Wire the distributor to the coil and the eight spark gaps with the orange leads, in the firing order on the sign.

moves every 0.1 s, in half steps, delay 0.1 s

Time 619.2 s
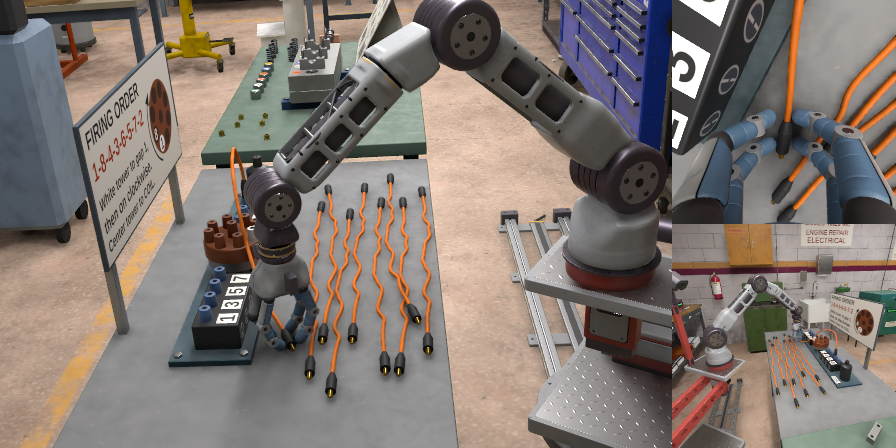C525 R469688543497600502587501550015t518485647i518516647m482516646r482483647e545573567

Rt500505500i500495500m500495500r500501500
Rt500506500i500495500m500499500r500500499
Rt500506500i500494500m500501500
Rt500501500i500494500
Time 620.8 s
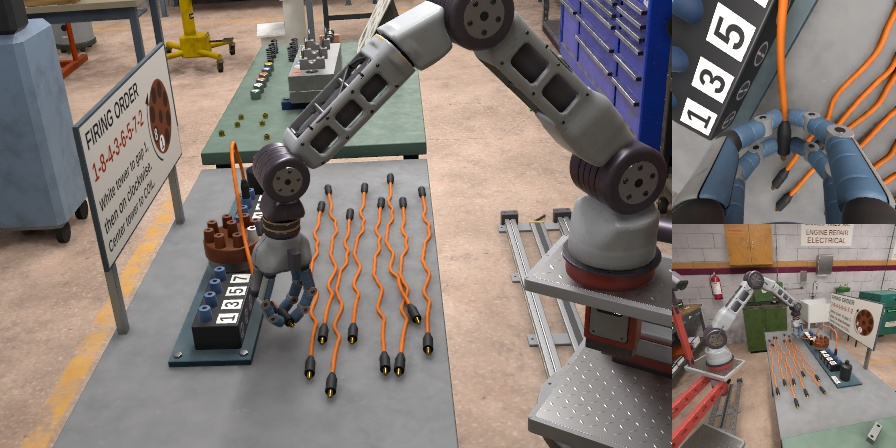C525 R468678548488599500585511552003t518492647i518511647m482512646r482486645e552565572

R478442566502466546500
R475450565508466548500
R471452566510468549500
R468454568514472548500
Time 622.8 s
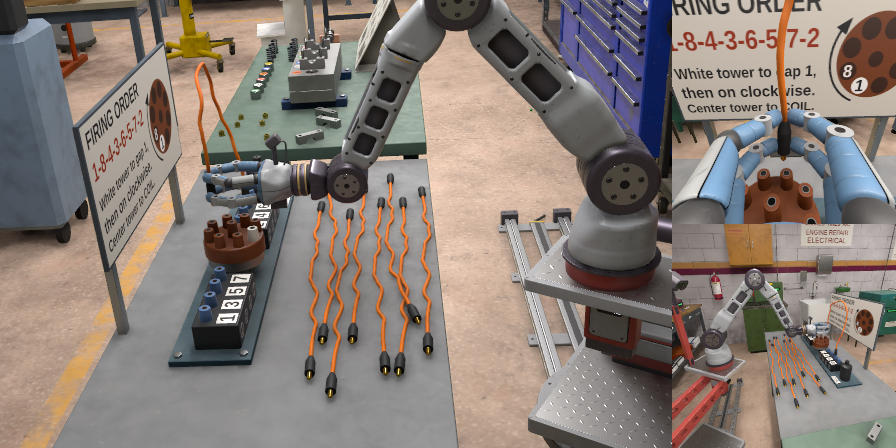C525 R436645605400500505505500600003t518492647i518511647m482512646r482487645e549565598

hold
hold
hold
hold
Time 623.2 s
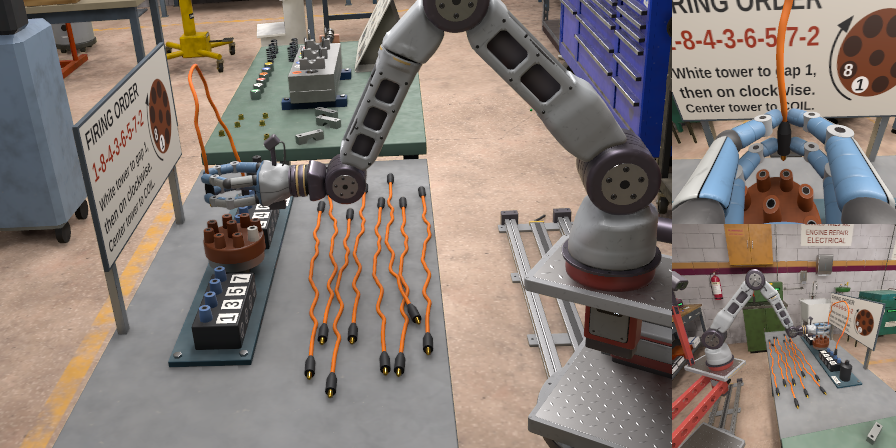C525 R435645606400500505505500600003t518492647i518511647m482512646r482487645e549565598

hold
hold
hold
R496514501504500501500
R494526502508500499500
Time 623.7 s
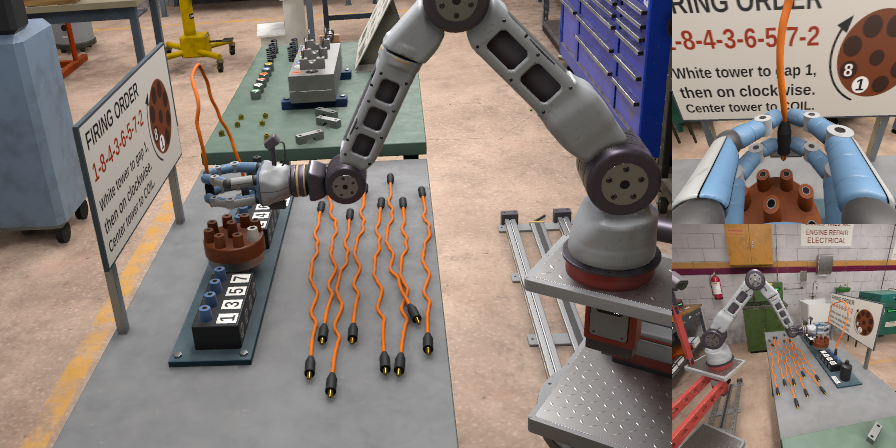C525 R435645606400500505505500600003t518492647i518511647m482512646r482487645e549565598

R494534500509500497500
R496528501508500497500
R496526501
R498522501
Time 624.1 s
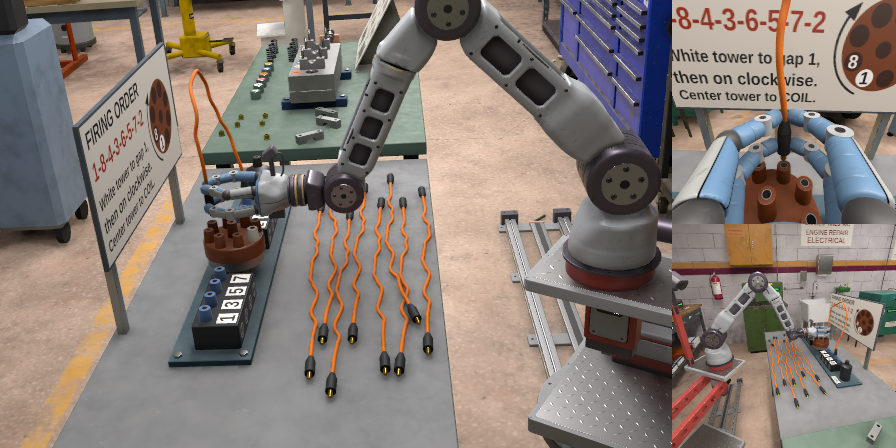C525 R434651606400501505505494600003t518492647i518511647m482512646r482487645e545569598

R500522500
R502520499
R502526499
R504534499
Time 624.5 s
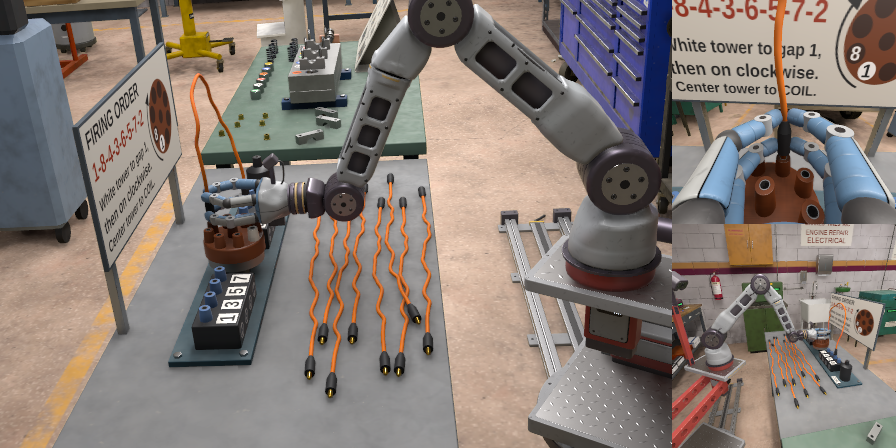C525 R434654606400501505505494600003t518492647i518511647m482512646r482486645e542571599

R504530499
R504530499
R504524499
hold
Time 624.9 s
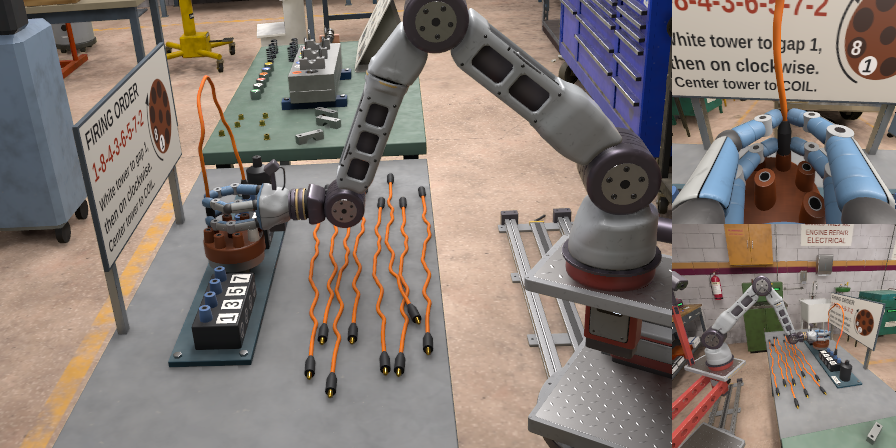C525 R434656606400500505505494600003t518492647i518511647m482513646r482487645e541573599

hold
R504522499
R502510499
R502500499
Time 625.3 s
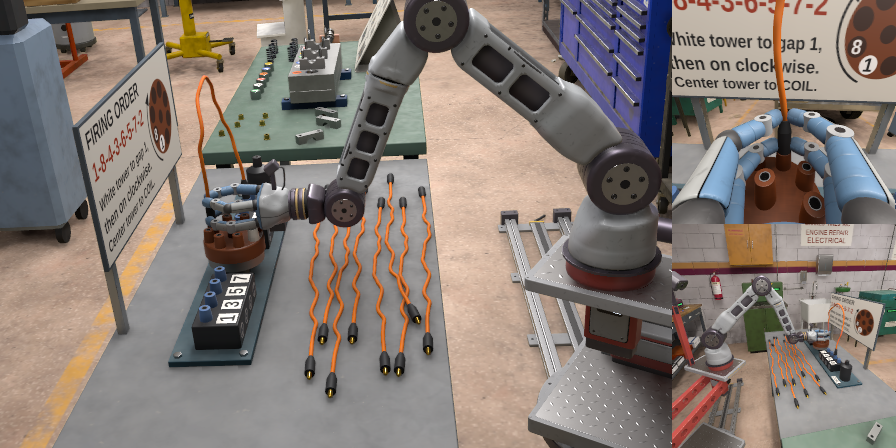C525 R434656606400500505505494600003t518492647i518511647m482513646r482487645e541573599

R502496499
R500494500
hold
hold
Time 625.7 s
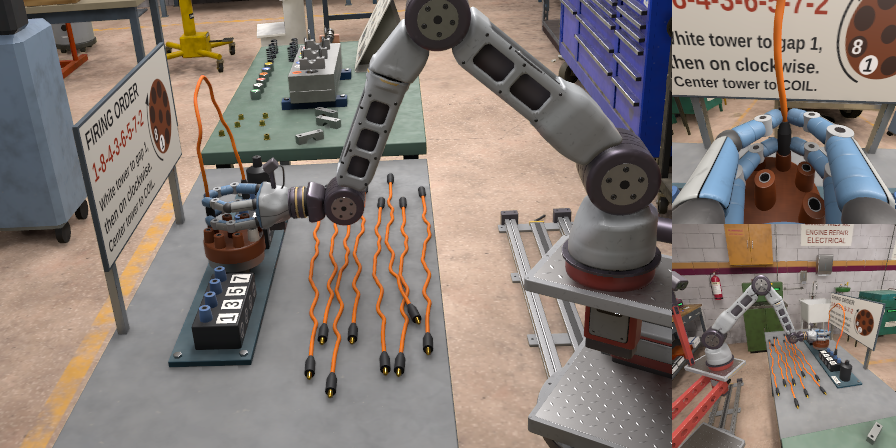C525 R434656606400501505505494600003t518492647i518511647m482512646r482487645e542572599

hold
R502498499t500525486i500466479m500469482r500530483
R502500499t500511494i500482490m500483492r500516493
Rt500494499i500501498m500501499r500500499
R506498498t500488500i500509500m500507501r500494501
R518494496t500487500i500510500m500508501r500493501
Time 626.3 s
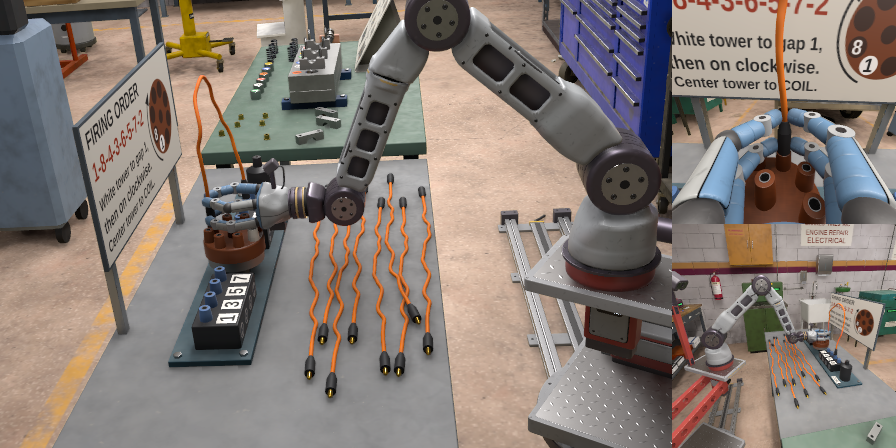C525 R434656606400501505505494600004t518491646i518511646m482513646r482486646e541573599

R528488491503498497500t500491500i500510500m500507501r500494501
R533480479515496493500t500498500i500504500m500503500r500497501
R533474466528494489500i500501500
R529476455547490482500i500499500m500499500r500501500
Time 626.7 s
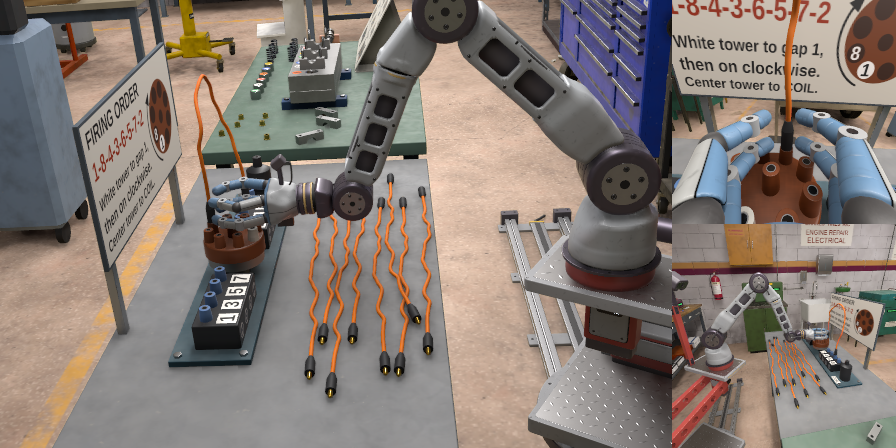C525 R439654604400503504503489599026t518479646i518521646m482521647r482479647e545568598

R523482450560486478500
R517490450568482477500
R515496451571480479500
R515500455571478479500
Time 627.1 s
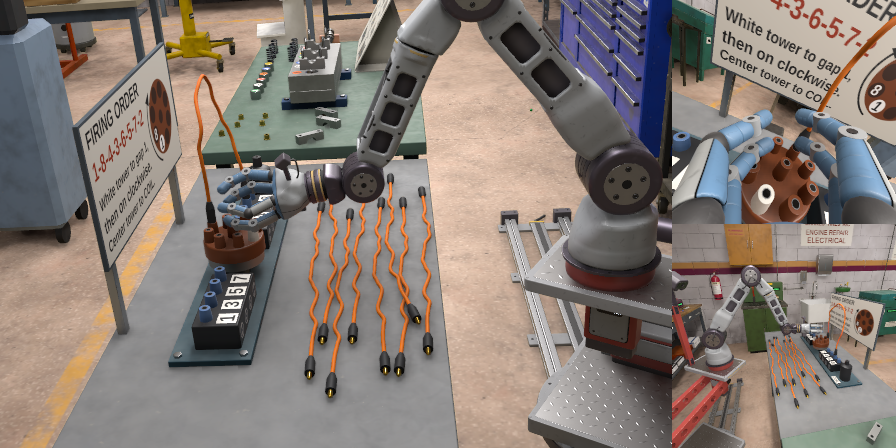C525 R444650594401516499491452587025t518480647i518521646m482520647r482480647e555560593

R515500455569476479500
R513502456567472480500
R513504451565470481500
R515506451565466481500
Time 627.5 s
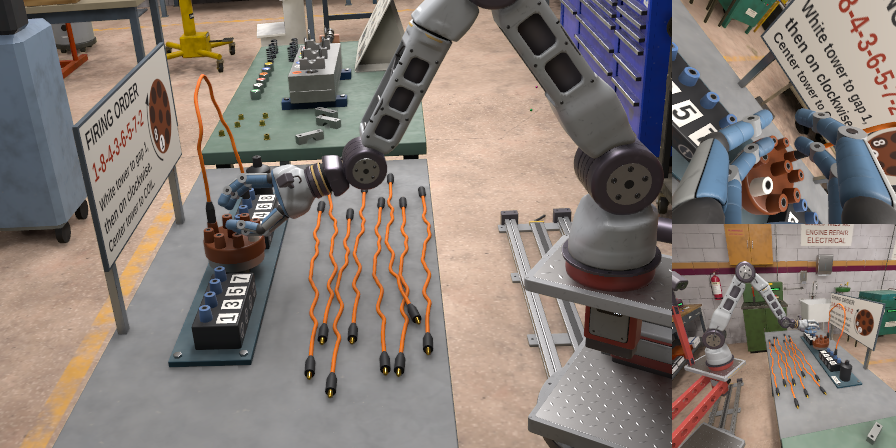C525 R447651584405531494470419551025t518480647i518521646m482520647r482480647e563555590

R517508448565464481500
R517508450564462483500
R517512448560458484500
R517512450559456482500
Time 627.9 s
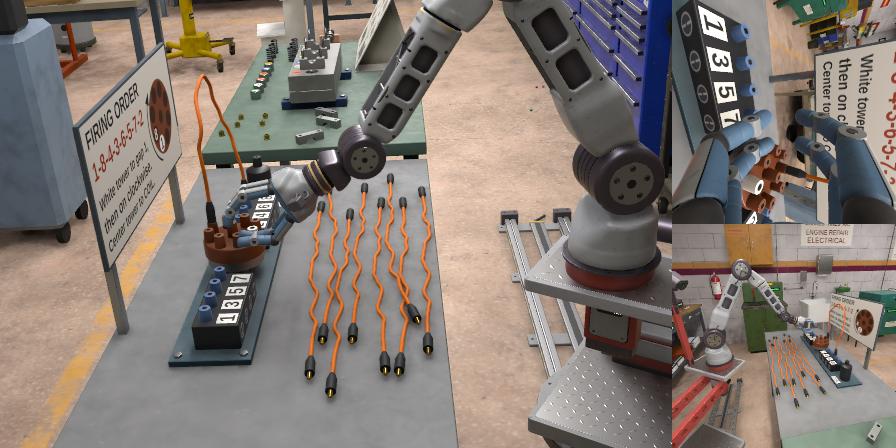C525 R451653573412547490453412500025t518480647i518521646m482520647r482480647e568552586

R519512449558454483500
R521512449556452484500
R519512449554450486500
R519512449554448484500
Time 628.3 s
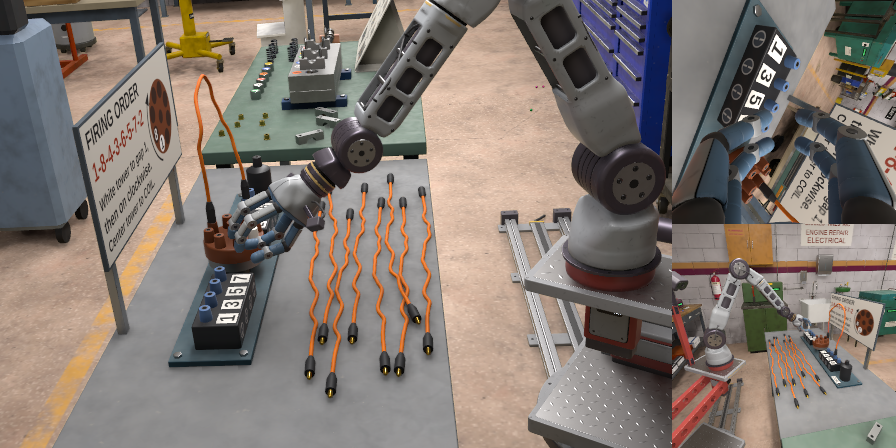C525 R455656563423562485452428450025t518480647i518521646m482520647r482480647e570551584

R519512449552448485500
R518512454546450487500
R517512456540452489500
R517512456538450487500
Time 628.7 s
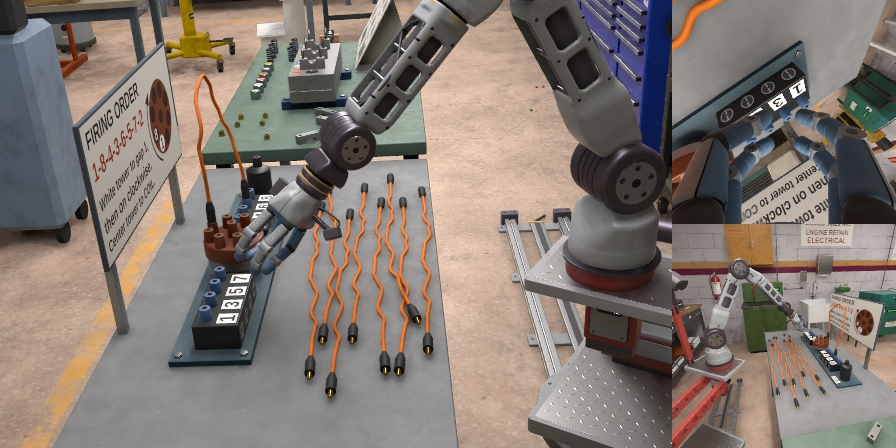C525 R460658553435574484472458414025t518480647i518521646m482520647r482480647e571551580

R518512454539444485500
R520510453539438485500
R521510455539436485500
R519510456537436484500
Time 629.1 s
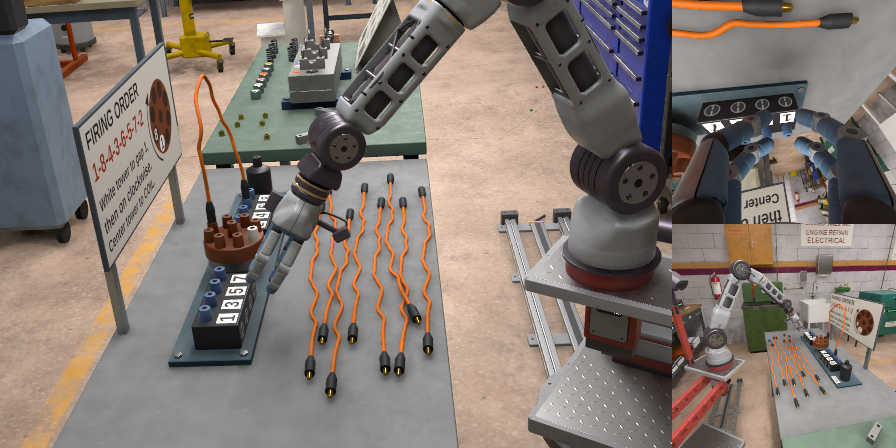C525 R464661544449584484507485401025t518480647i518521646m482520647r482480647e569553576

R519510456535434484500
R520508458532432483500
R518508460530432484500
R518510460528432482500
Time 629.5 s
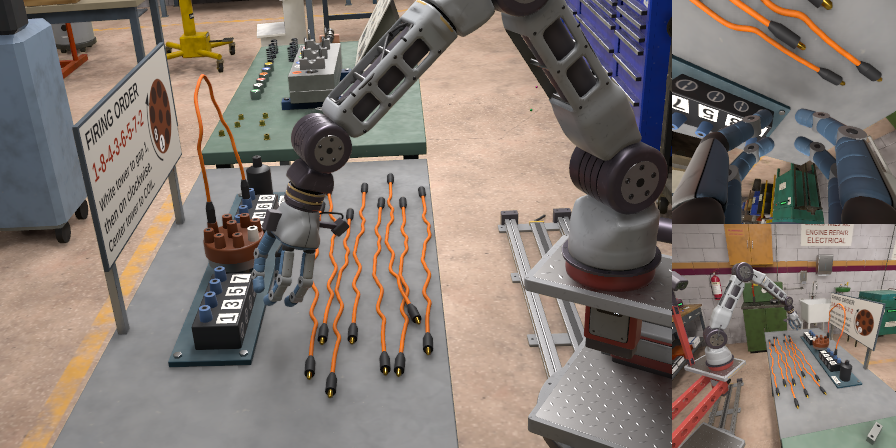C525 R469663535466593487551507414025t518480647i518521646m482520647r482480647e566556572

R520508460525430481500
R522506457523430480500
R523506455521430480500
R523506455517434482500
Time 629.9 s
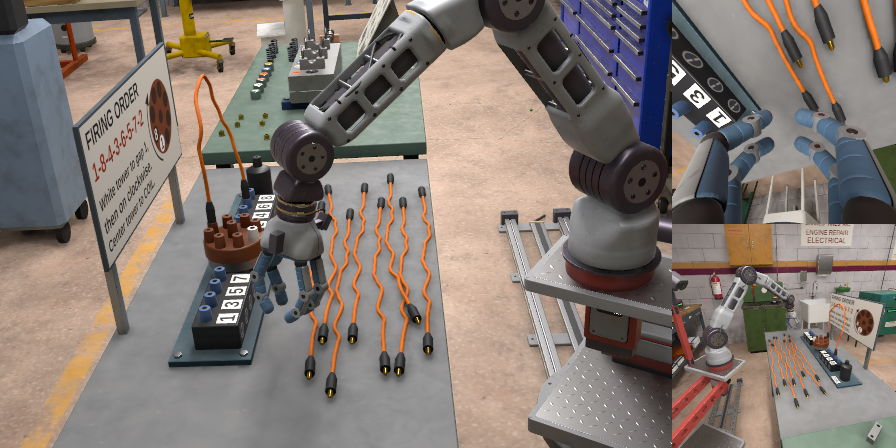C525 R474665527483598493587511451025t518480647i518521646m482520647r482480647e561560566

R522506457511444484500
R520508464508460487500
R518512471505476490500
R513512481503488495500
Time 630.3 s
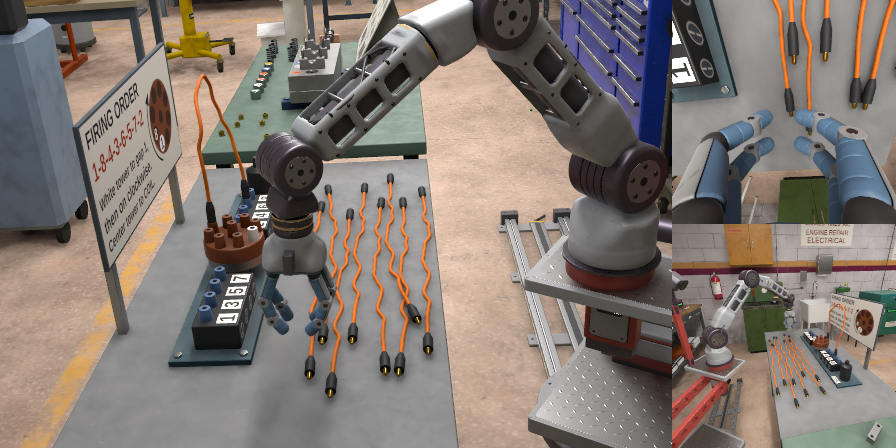C525 R479666518497600499599503490025t518480647i518521646m482520647r482480647e557565559

R506506492
hold
hold
R499518511500500500500
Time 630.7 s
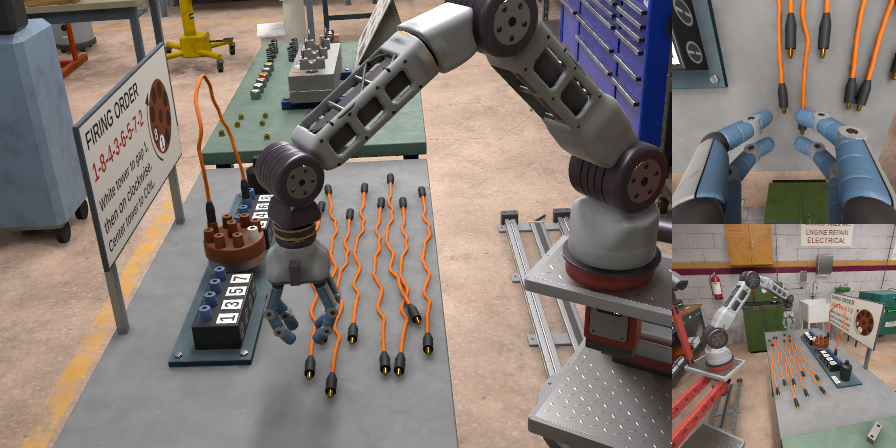C525 R481668516499600500600501495025t518480647i518521646m482520647r482480647e556566557

R501538521500498500500
R499556528500496500500
R499562530500494500500
R499562523
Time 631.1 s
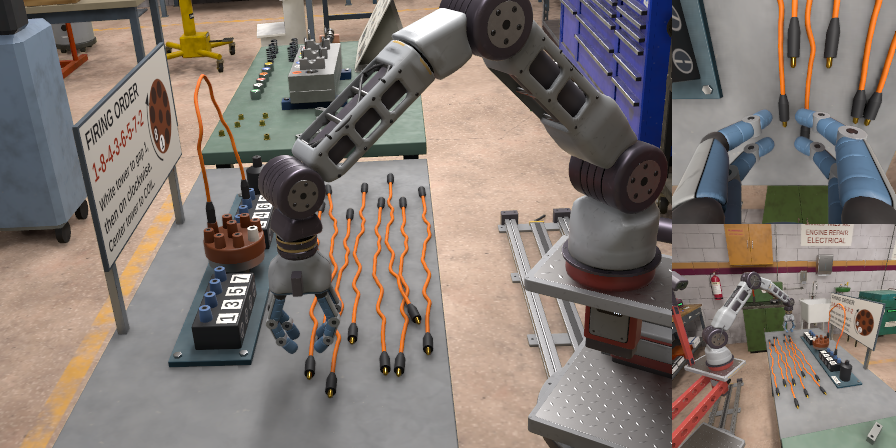C525 R480676520499600500600501497025t518480647i518521646m482520647r482480647e555567558

R501552515
R500540506
R501528504
R500518500
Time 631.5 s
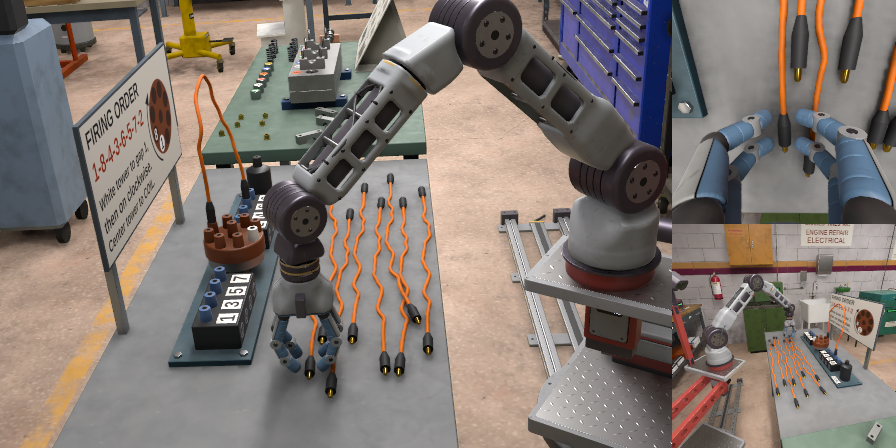C525 R480686523499600500600501498025t518480647i518521646m482520647r482480647e551571558

R500512500
hold
hold
Rt500503500i500497500m500497500r500504500
Rt500505500i500496500m500495500r500505500
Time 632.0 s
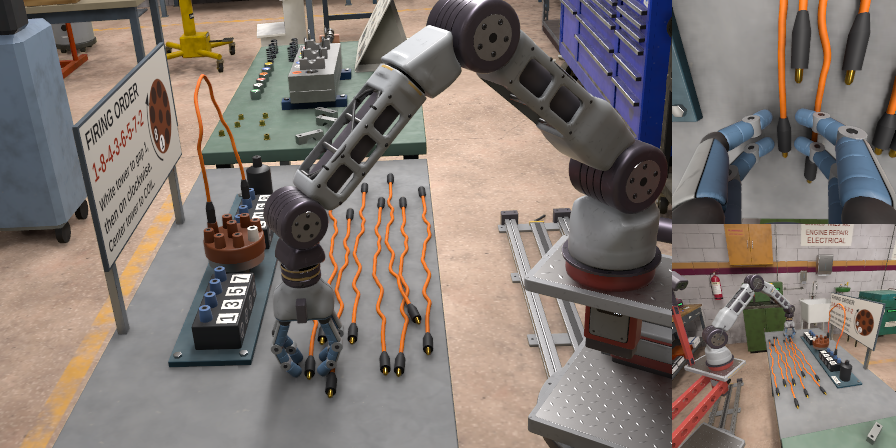C525 R480688523499600500600501498024t518480647i518521646m482520646r482480647e550572558

Rt500505500i500496500r500505500
Rt500505500i500496500m500495500r500505500
Rt500505500i500496500m500495500r500505500
Rt500505500i500496500m500498500r500505500
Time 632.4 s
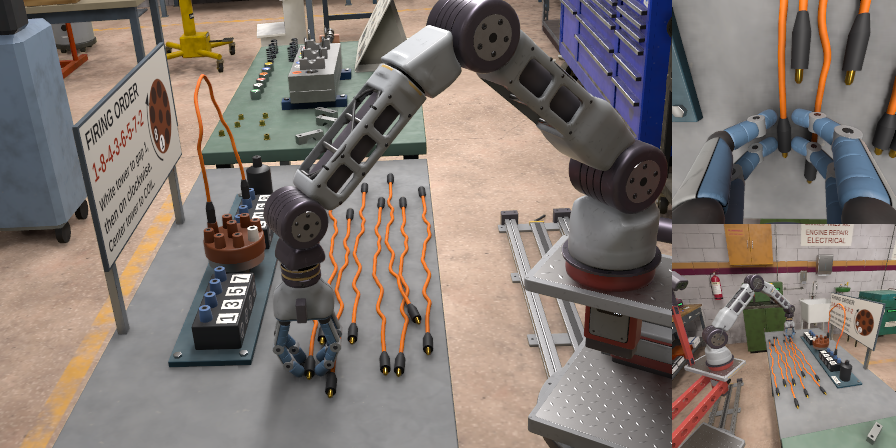C525 R480688523499600500600501498014t518486647i518516646m482516647r482485647e550572558

Rt500505500i500496500m500501500r500500499
Rt500505500i500496500r500500499
Rt500500499i500496501
Rt500505497i500493497m500491497r500510497
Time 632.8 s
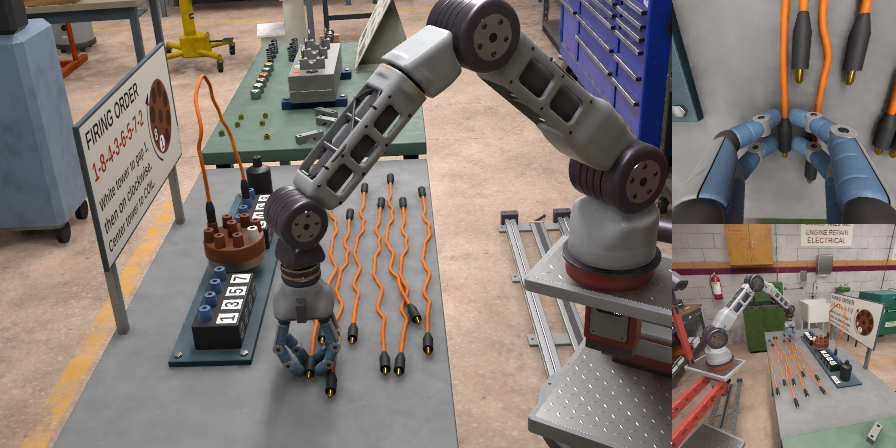C525 R480688523499600500600501498006t518490647i518513647m482516647r482485646e550572558

Rt500515492i500479489m500476490r500524490
Rt500524487i500468480m500465481r500534481
R500494500t500525486i500466479m500464479r500536479
R500480500499500503500r500535479
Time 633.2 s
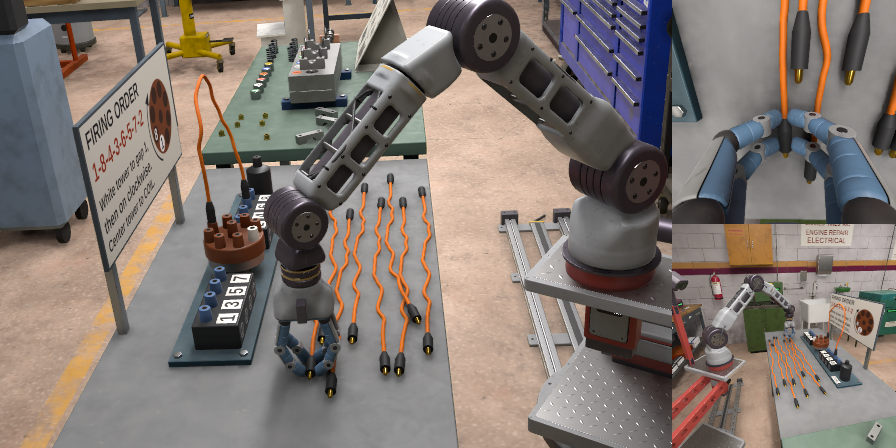C525 R480688523499600500600501498004t518491646i518511646m482514646r482488646e550572558

R495466504503494509500
R490458509514486516500
R485460518527478523500
R478466524537470528500
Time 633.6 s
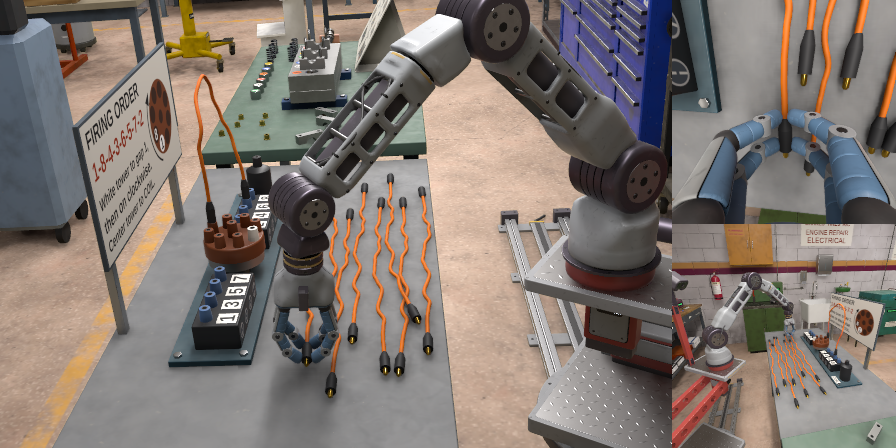C525 R479681524491599505599509505004t518492646i518511646m482514646r482488646e554568558

R471470528542466530500
R468472532545464529500
R467472534545464529500
R464474537546466531500
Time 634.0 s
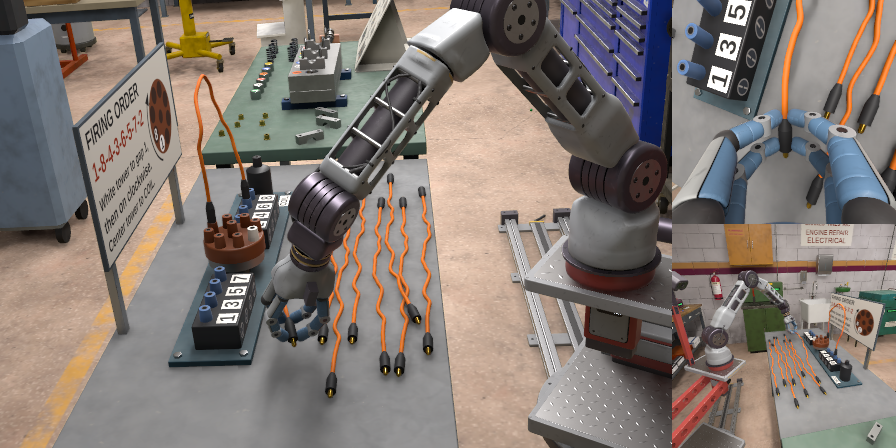C525 R472675531467590529591523533004t518492646i518511646m482514646r482488646e559566555

R459472543546466531500
R457472548545468529500
R456470551545468529500
R456470551545468529500
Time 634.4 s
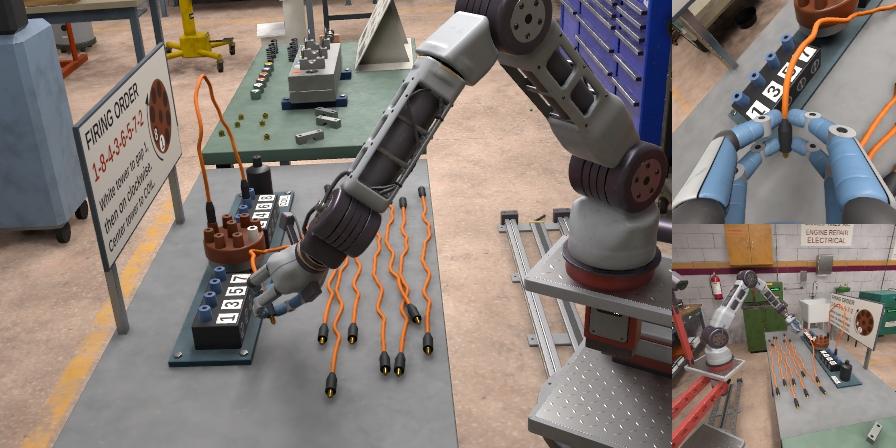C525 R463668541441568543575526561004t518492646i518511646m482514646r482488646e561565554

R456468552545468529500
R458468552544468530500
R460470551542466530500
R463472548539464529500
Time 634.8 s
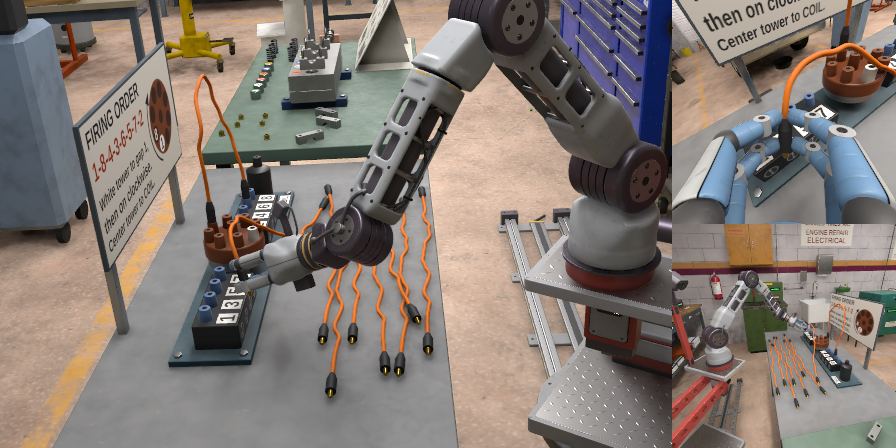C525 R453661551419540544554517583004t518492646i518511646m482514646r482488646e559566555

R467474547535460530500
R472476543532458532500
R478480537524458528500
R485486526516462524500
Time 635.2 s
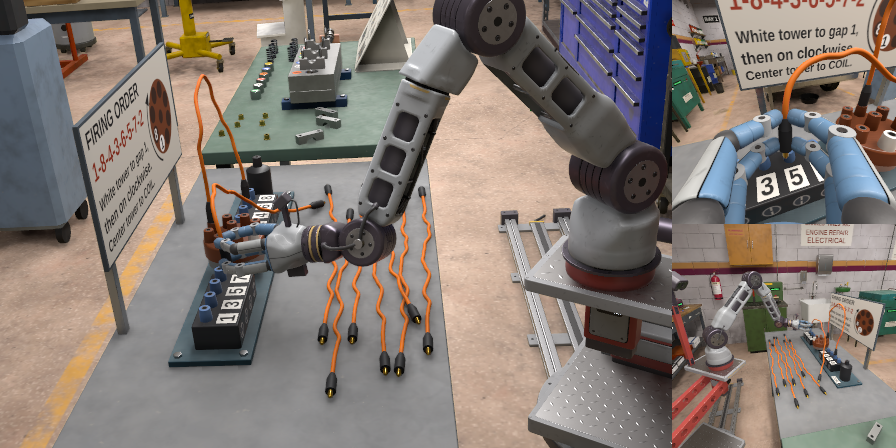C525 R446655560404512525526504596004t518492646i518511646m482514646r482488646e553567562

R486494515508472518500
R480506504503484509500
R479508501501494504500
R487506500
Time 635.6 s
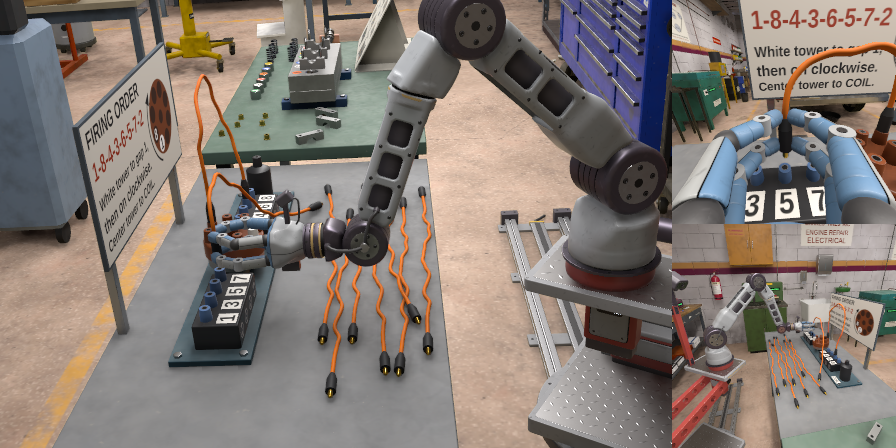C525 R443654563400501509509501600004t518492646i518511646m482514646r482488646e548570570

hold
hold
hold
hold
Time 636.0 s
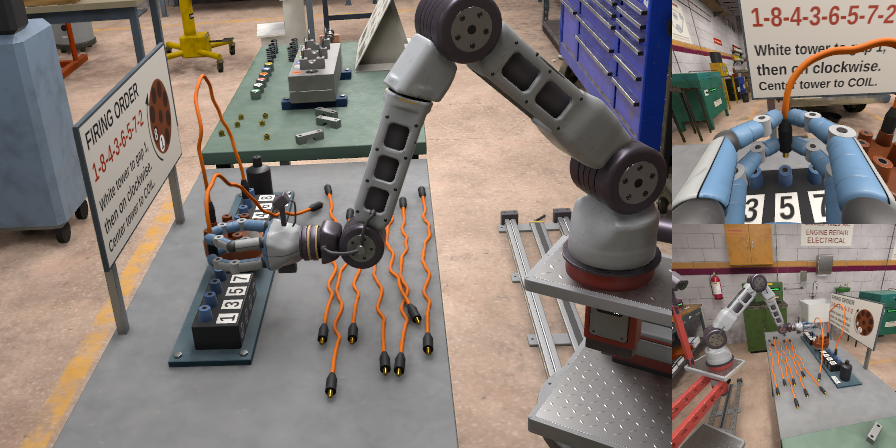C525 R442654563400500509509501600004t518492646i518511646m482514646r482488646e546571570

hold
R497512499504500499500
R493524498506500498500
R492530496
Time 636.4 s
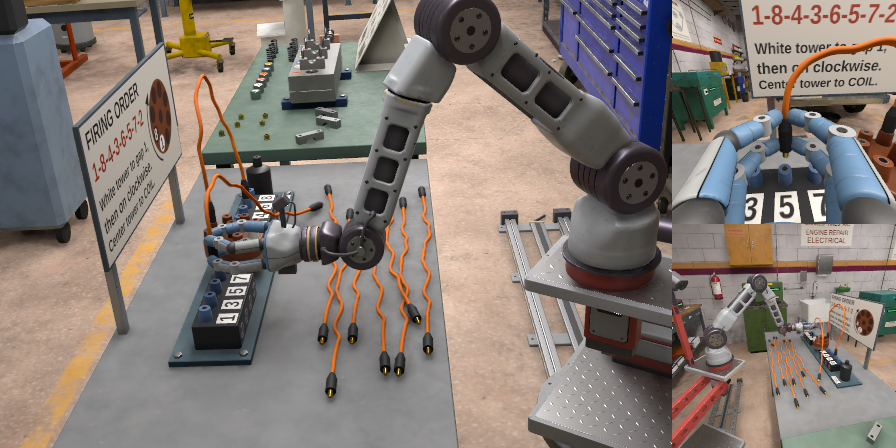C525 R441656563400501509509499600004t518492646i518511646m482514646r482488646e546571570

R495526497504500499500
R497522499
R498522501
R500520500
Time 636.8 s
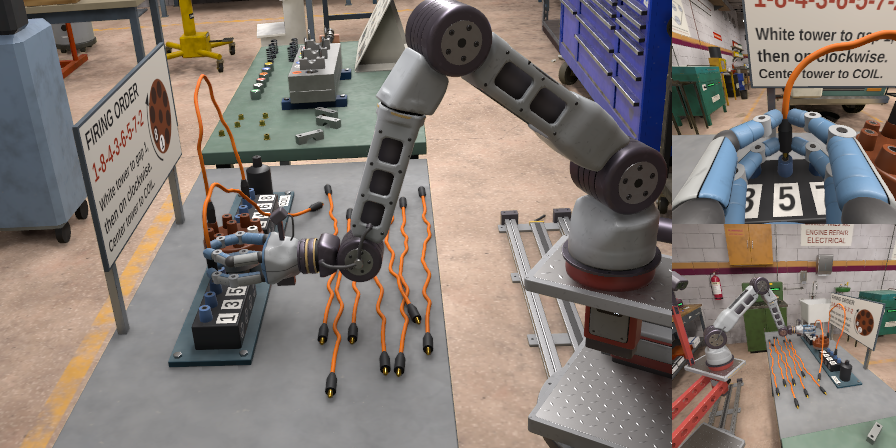C525 R440661562400501509509497600004t518492646i518511646m482514646r482488646e542575568

R500520500
R502526499
R504534501
R504532501
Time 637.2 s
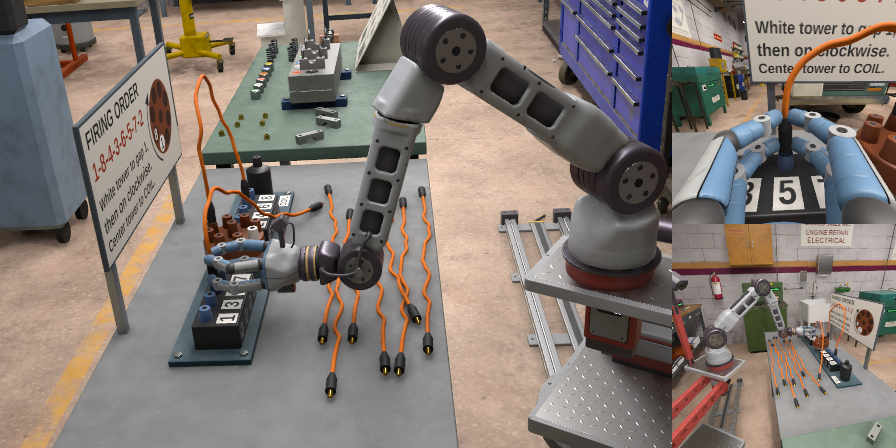C525 R440664562400500509509497600004t518492646i518511646m482514646r482489646e540578568

R504532501
R504526501
hold
R503526501500500494500
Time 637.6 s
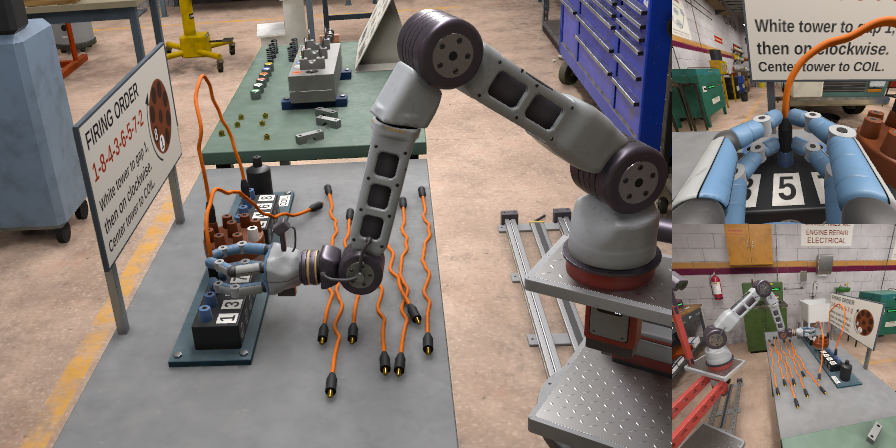C525 R441665562400499509509498600004t518492646i518512646m482514646r482488646e539580567

R502522499
R502512499
R500502500
R500498500
R500498500
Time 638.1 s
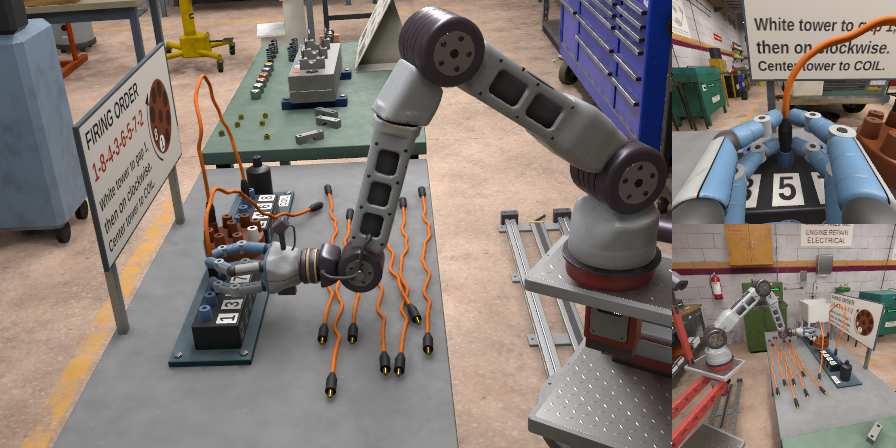C525 R440665562400500509509498600004t518492646i518512646m482514646r482488646e540579568

R500498500
hold
hold
hold
R500496500
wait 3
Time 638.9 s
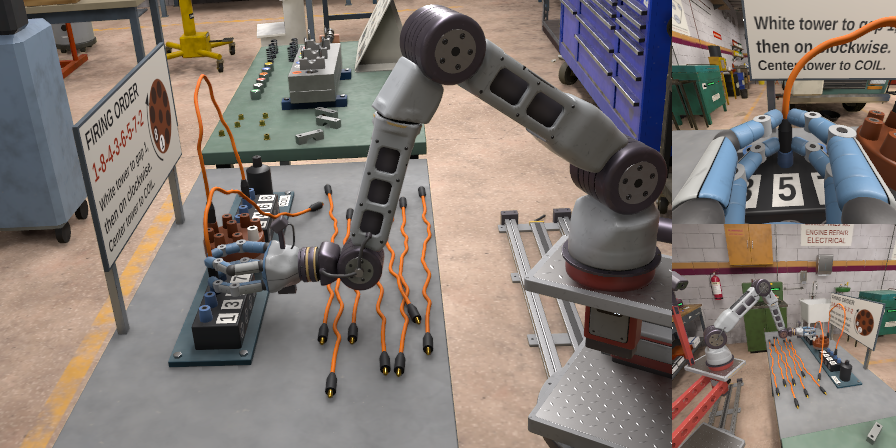C525 R440665562400502509509498600004t518492646i518512646m482514646r482488646e540578568

R500500500t500521488i500469482m500468482r500531482
Rt500509495i500483492m500482492r500517492
R502502499t500494500i500502499m500499499r500499499
R506500500t500489501i500508501m500506501r500492501
R517498501501498497500t500488501i500510500m500507500r500492500
R532494506501500496500i500509501m500506500r500492501
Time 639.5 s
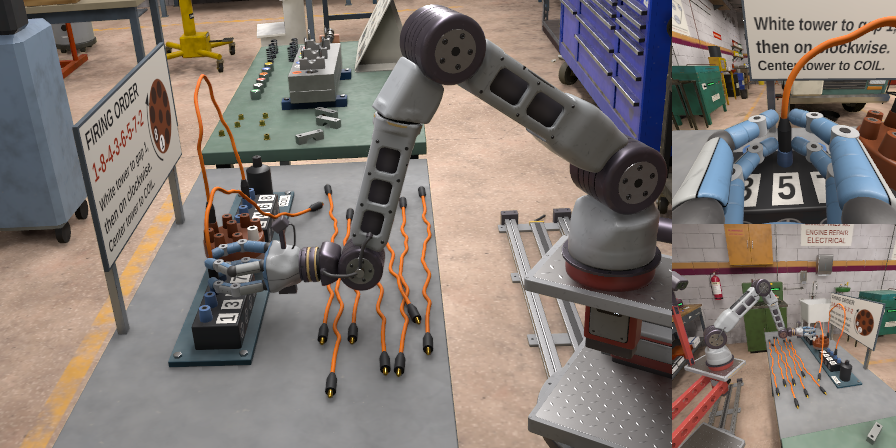C525 R441665562400501509509497600014t518484646i518515646m482517647r482484646e540578568

R547490520494506496500t500497500i500504500m500502500r500497500
R560490535484514497500i500501500
R564488553470528504500t500501500i500499500r500501500
R561488564460542511500
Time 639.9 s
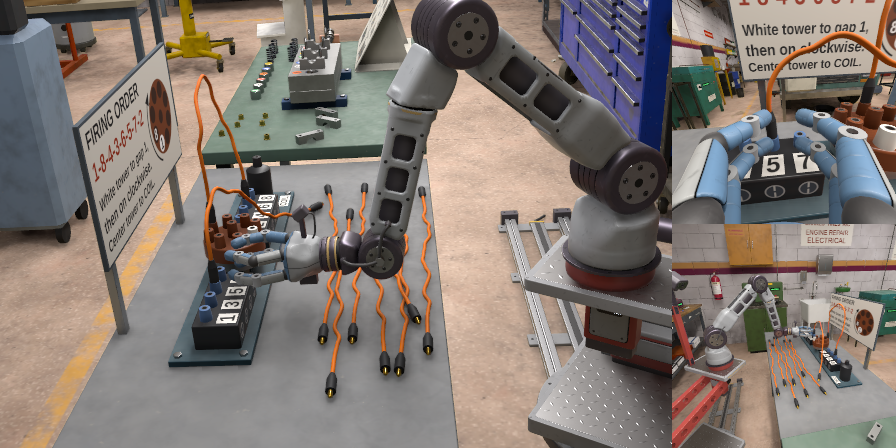C525 R452663568401505515515505599026t518479646i518521646m482521647r482479647e545573568

R554488567454548520500
R545488567452552526500
R538490565454554532500
R533492563456554538500
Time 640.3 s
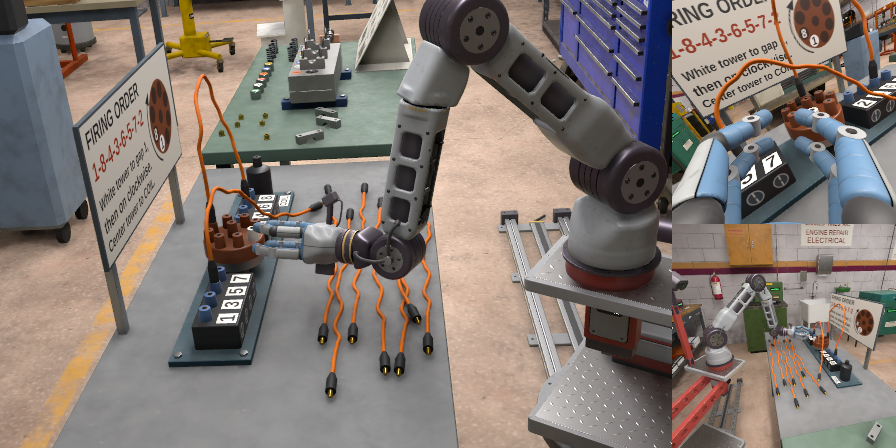C525 R462660582411501546542540581024t518480647i518520646m482520647r482480647e548571566

R531492561458554539500
R530492564459554541500
R528490565461554542500
R524490566464554544500
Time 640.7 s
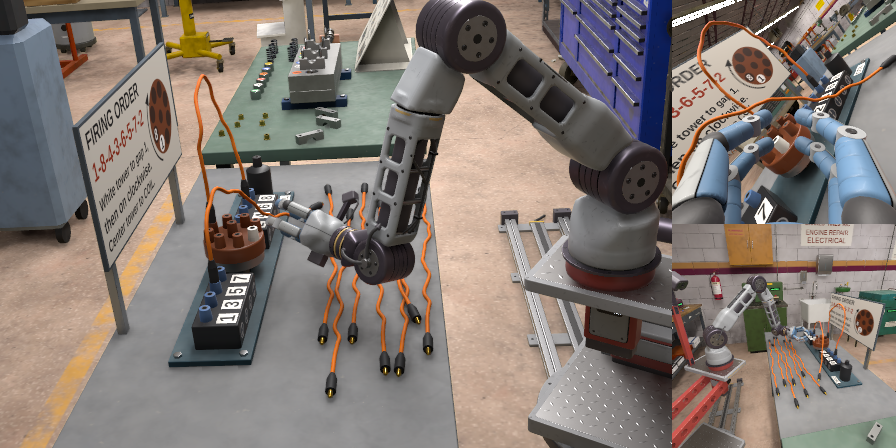C525 R470658596434498575550573546024t518480647i518520646m482520647r482480647e546573563

R522490566466554545500
R521490565466556545500
R519490563466556545500
R516490562466554545500
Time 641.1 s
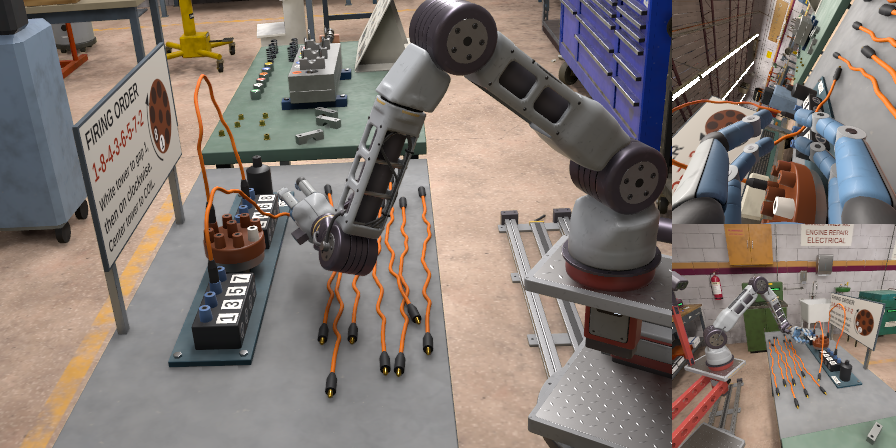C525 R475656611467504594534594508024t518480647i518520646m482520647r482480647e544574566

R515492565466554545500
R515492565466554545500
R515490565469554546500
R514490563469554546500
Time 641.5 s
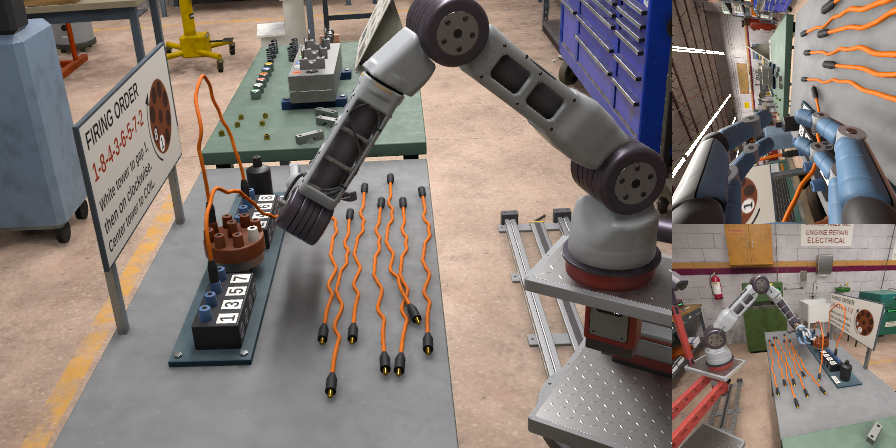C525 R479655624500523597499597477024t518480647i518520646m482520647r482480647e543573575

R514492563468554544500
R513492563468554544500
R513492565468556544500
R513492565469556546500
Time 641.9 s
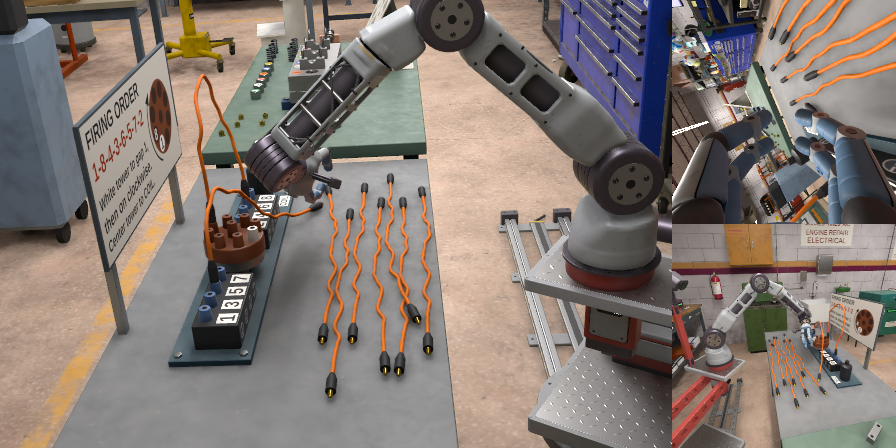C525 R483654637525549584457583464024t518480647i518520646m482520647r482480647e544570586

R513496563469556546500
R513496563468556544500
R513498563468556544500
R513498563470556544500
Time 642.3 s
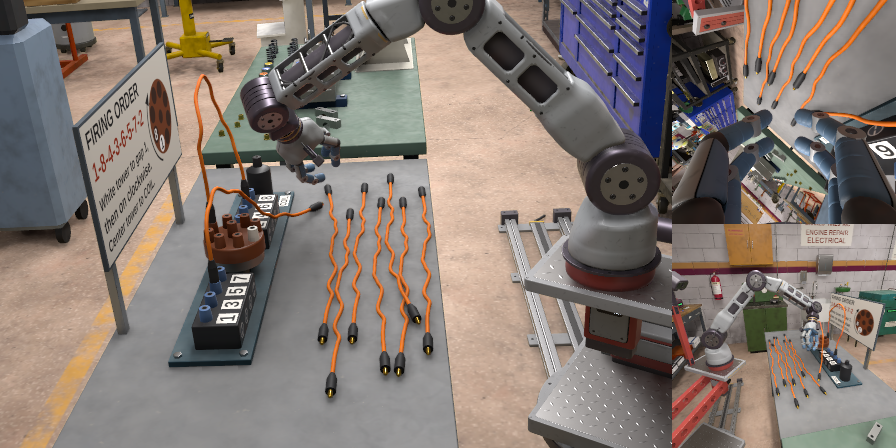C525 R486654649534575557421556474024t518480647i518520646m482520647r482480647e548567600

R512500561470556544500
R512502561470558544500
R512504561472558543500
R513506563472560543500
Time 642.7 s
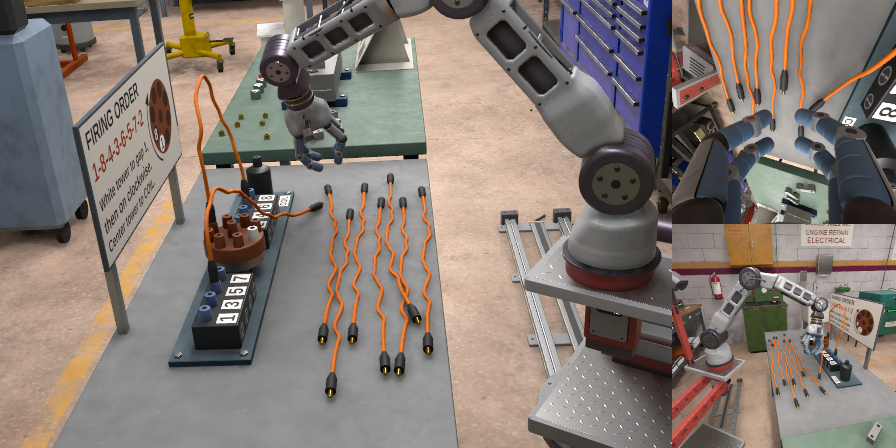C525 R488655661524594526403525502024t518480647i518520646m482520647r482480647e554563613

R513512565473560540500
R511518566474560536500
R508524563478552530500
R506528555482542523500
